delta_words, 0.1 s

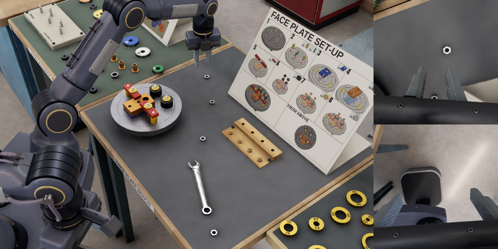R -197 736 415, 0 100 0, -35 0 -94, 110. L 44 954 1269, -1 100 0, 98 1 22, 29. Base. Camera 1046, -1 70 71, 100 1 0

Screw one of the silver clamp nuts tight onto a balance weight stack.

R right 0 L right 16 down 23 away 21 ccw 1 B500500500
